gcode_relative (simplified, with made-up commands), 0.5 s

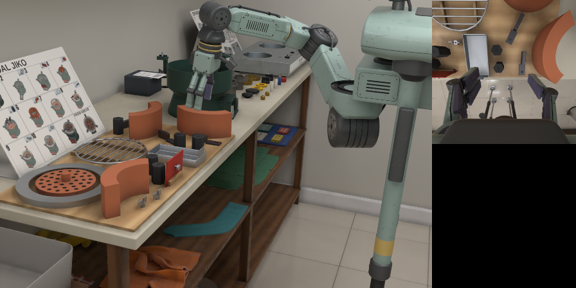R 661 -35 164, 15 -1 -99, -1 -100 1, 93. Base. Camera 93 1407 606, 32 -88 -35, -94 -35 3

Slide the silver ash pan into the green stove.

G91 G1 X-22.3 Y78.0 Z-69.8 A0.4 B-5.5 C-0.4 S93.0
